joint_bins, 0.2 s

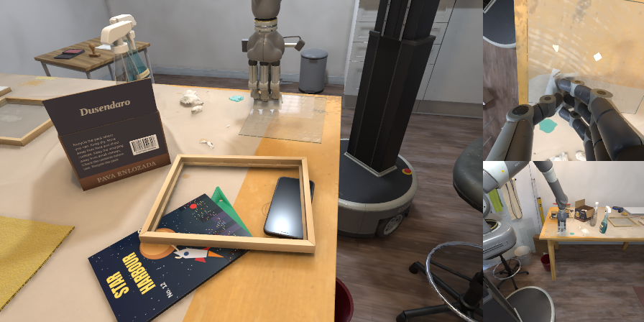R joints -14 58 -3 88 -7 41 -50, 650 129 900, 0 0 -100, 65 76 0, 0, tips 0 -13 175, 30 -1 177, 0 10 179, -30 2 177. Torso joints 916. Camera 1116 838 1279, -37 -71 -59, -87 49 -5

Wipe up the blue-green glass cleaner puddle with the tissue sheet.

133 130 128 123 126 131 123 0 128 128 128 128 128 128 128 128 128 128 128 128 128
